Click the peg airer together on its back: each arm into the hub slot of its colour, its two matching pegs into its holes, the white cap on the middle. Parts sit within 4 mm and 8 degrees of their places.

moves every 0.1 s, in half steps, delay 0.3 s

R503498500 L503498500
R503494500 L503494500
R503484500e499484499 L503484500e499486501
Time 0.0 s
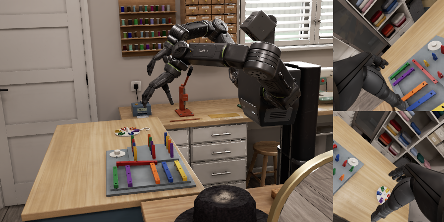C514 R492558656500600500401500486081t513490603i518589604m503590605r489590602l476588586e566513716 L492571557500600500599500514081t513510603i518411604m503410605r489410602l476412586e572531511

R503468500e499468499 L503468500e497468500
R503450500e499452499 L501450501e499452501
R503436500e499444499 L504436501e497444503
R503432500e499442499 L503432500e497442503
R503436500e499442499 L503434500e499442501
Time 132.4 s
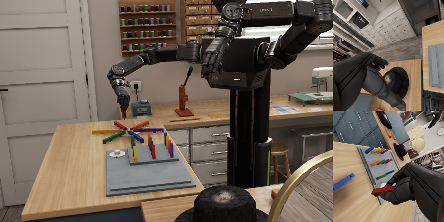C514 R444600660485596478547487412001t513530604i513549605m506538553r491536548l482535543e486544742 L537542530500600500563500578081t513510603i518411604m503410605r489410602l476412586e629500550

R456498654501604501500e608478551
R454500653501604501500
R453504654500604500500
R453518654501604501500
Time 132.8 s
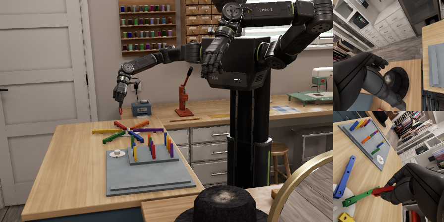C514 R438600682477597489498488401001t513530604i513549605m506538553r491536548l482535543e502545752 L537542530500600500563500578081t513510603i518411604m503410605r489410602l476412586e628500550

R453534651501602501500e517434505
R458556637500592503500e504478501
R464572615500578503500e507540501 Le500500500
R475580585500558503500
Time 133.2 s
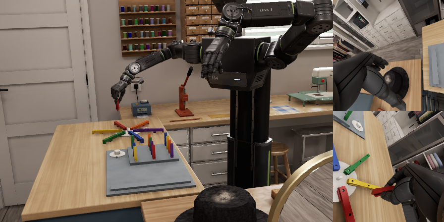C514 R430602707475597504444488418001t513530604i513549605m506538553r491536548l482535543e514538757 L537542530500600500563500578081t513510603i518411604m503410605r489410602l476412586e628500550

R482574556501538501500
R492556530501522501500
R496536513
R502518504
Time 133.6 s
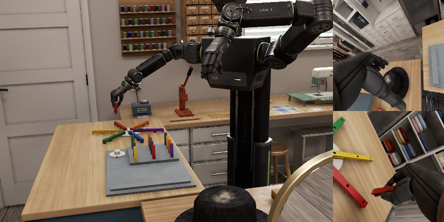C514 R425613725477597513416487448001t513530604i513549605m506538553r491536548l482535543e516539757 L537542530500600500563500578081t513510603i518411604m503410605r489410602l476412586e628500550

Rt501508497i501492497r500500499
Rt501505499i501495499m500500501r501500500l500500501
Rm500499502r500500501
Rm500499503r500499502l501499502
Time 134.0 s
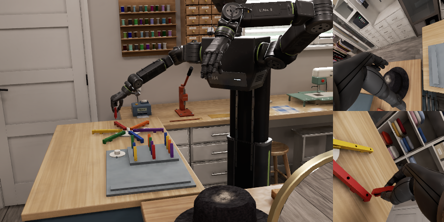C514 R424619728478596515412487453001t513530604i513549605m506538553r491536548l482535543e516547757 L537542530500600500563500578081t513510603i518411604m503410605r489410602l476412586e628500550

Ri501494498
R501498499501500499500
R501498499505502497500
R501510499507504495500
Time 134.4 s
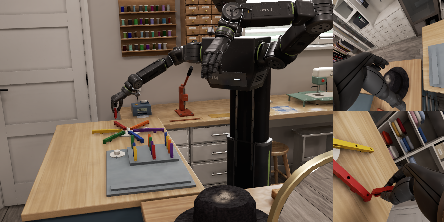C514 R424619728478596515412487453002t513529605i513550606m506537555r491535549l482534544e516547757 L537542530500600500563500578081t513510603i518411604m503410605r489410602l476412586e628500550

R501532499
R501540499
R503526500
hold
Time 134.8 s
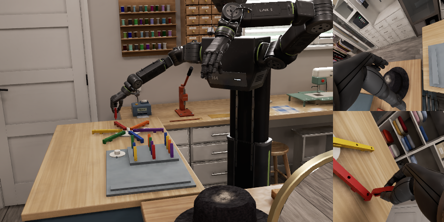C514 R424620728480596518412490454002t513529605i514550605m506537556r491535549l482534545e516548756 L537542530500600500563500578081t513510603i518411604m503410605r489410602l476412586e628500550

Rt501507498
Rt502508498i501493498
Rt502509497i501491497m500500499
Rt502510497i501490497m500501498r500501499l500501499
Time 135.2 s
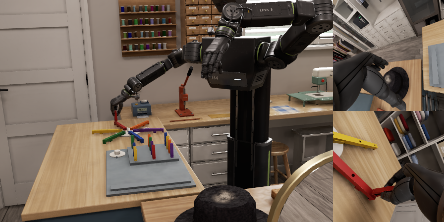C514 R424624727480596519411491455002t512529605i514550605m506537556r491535549l482534545e515551756 L537542529500600500563500578081t513510603i518411604m503410605r489410602l476412586e628500550

Rt502511496i502489496r500501498
Rt502512496i502488496
R501502501499504499500m500500499l500500499
R500504503499510499500
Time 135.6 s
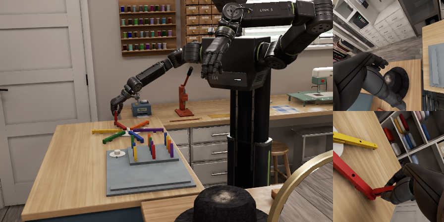C514 R424624727480596519411491455001t512530604i513550605m506538554r492536548l482535544e515551756 L537542530500600500563500578081t513510603i518411604m503410605r489410602l476412586e628500550

R500508503499510499500
R500514503499508499500
R501522501500506497500
R502526504
R502528504501504499500
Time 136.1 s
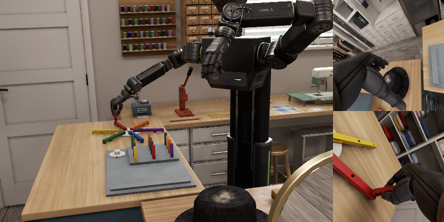C514 R424624728481596519410491458001t512530604i513550605m506538553r492536547l482535543e515552755 L537542529500600500563500578081t513510603i518411604m503410605r489410602l476412586e628500550

R500528506500504500500
hold
hold
hold
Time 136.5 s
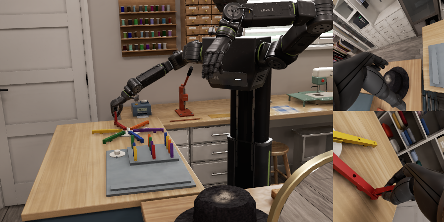C514 R424626727482597519409491460001t511530604i513550605m506538553r492536547l482535543e515555755 L538542529500600500563500578081t513510603i518411604m503410605r489410602l476412586e628500550

hold
R500510503t501506498i501494498
R501502501t500501500i500500501
R501498501t500499500i500501500
R501496501t501498500i500501500
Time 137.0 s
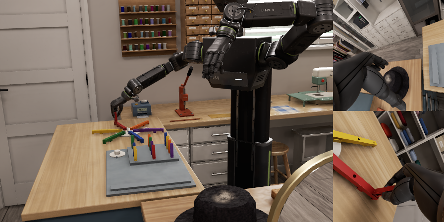C514 R424626727482596519408490461001t511530604i513549605m506538552r492536547l482535543e515556755 L538542529500600500563500578081t513510603i518411604m503410605r489410602l476412586e628500550

R501490501t501498500i500502499
R504476501t500498500i499503500e503492503
R503450500t501494500i500505500m500500503r500500501l500500501e507478507
R504428498t501495500i500504500m500499503r500497503l501498505e510466509
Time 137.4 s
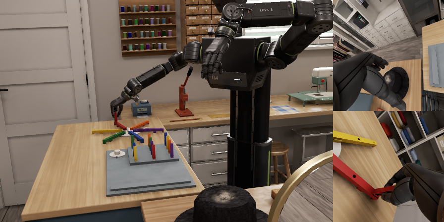C514 R424626727483597519408491461004t511528604i513551606m506538553r492536547l482535543e516555755 L537542530500600500563500578081t513510603i518411604m503410605r489410602l476412586e628500550

R509424490500494500500m499499506r500498505l500499504e508456510
R514436475500484500500m499499505r500499503l500499502e508454510
R528458445500466500500t501499500m500501504r500500502l500500501e502454507
R541478416500448500500m500501503r500500502l500500501e492452503
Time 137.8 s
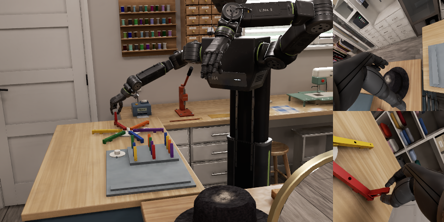C514 R424620727483597519408491461010t511524604i513555606m506537555r492535549l482534544e517553756 L537542530500600500563500578081t513510603i518411604m503410605r489410602l476412586e628500550

R555490382500430500500m500500502
R566496360499418501500r500500502l501500501
R571500346497408500500m500500501r500500502l501500501e429416477
R576500340497404500500m500500501l500500501e420428469
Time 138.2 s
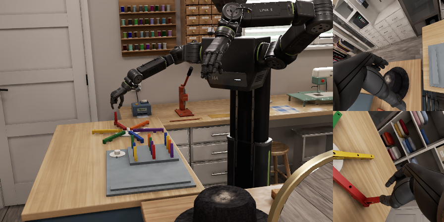C514 R428612718479597516417492445012t512522604i513557606m505537561r492534553l481533548e516543757 L537542530500600500563500578081t513510603i518411604m503410605r489410602l476412586e628500550

R575502339497404500500l500500501
R575502336497404500500r500500501l500500501
R575500336496402499500
R575498336497402497500
